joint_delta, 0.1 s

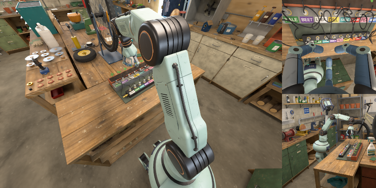R joints 9 25 70 -12 77 110, 536 -146 1113, -5 -22 -97, -44 -87 22, 32, tips 0 -24 133, 21 12 133, -21 12 133. Torso joints 267. Base. Camera 34 165 1510, 50 -37 -78, -60 -80 0

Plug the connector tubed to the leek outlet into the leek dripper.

R545460569503464461506t500497500i503502500m497501500 B500500500
